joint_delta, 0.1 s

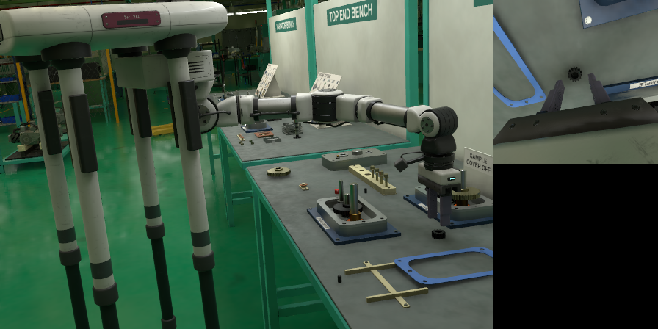R joints 33 89 93 63 90 87 109, 519 -589 870, 0 -1 -100, 43 90 0, 47. Torso joints 637. Base. Camera -461 -1304 1309, 53 82 -23, 83 -56 -9

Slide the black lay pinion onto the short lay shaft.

R503493504496504493501500 B500500500
